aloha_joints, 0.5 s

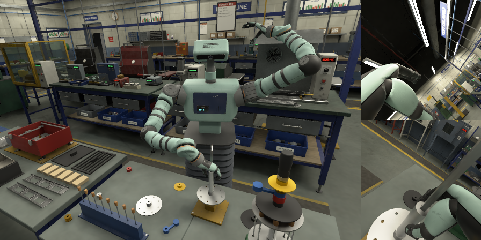R joints 58 26 -49 84 107 -82 7, 440 33 203, -27 6 -96, 23 97 0, 35, tips 13 16 104, 20 63 106, 5 63 105. L joints 117 71 27 120 152 -54 76, -152 208 791, -39 -78 -50, 25 43 -87, 81, tips 13 10 103, 18 -89 104, 3 -90 105. Torso joints 315. Base. Camera 1212 62 812, -90 -19 -39, -19 98 -4
[2.045, 1.233, 0.467, 2.088, 2.648, -0.935, 1.333, 1.00, 0.013, 0.010, 0.103, 0.018, -0.089, 0.104, 0.003, -0.090, 0.105, 1.008, 0.446, -0.857, 1.474, 1.869, -1.436, 0.129, 0.43, 0.013, 0.016, 0.104, 0.020, 0.063, 0.106, 0.005, 0.063, 0.105, 0.315, 0.000, 0.000, 0.000]

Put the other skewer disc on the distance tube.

[2.049, 1.235, 0.461, 2.088, 2.646, -0.931, 1.333, 1.00, 0.013, 0.010, 0.103, 0.018, -0.089, 0.104, 0.003, -0.090, 0.105, 1.026, 0.517, -0.794, 1.352, 2.007, -1.520, -0.016, 0.48, 0.013, 0.014, 0.104, 0.020, 0.065, 0.106, 0.005, 0.065, 0.106, 0.315, 0.000, 0.000, 0.000]
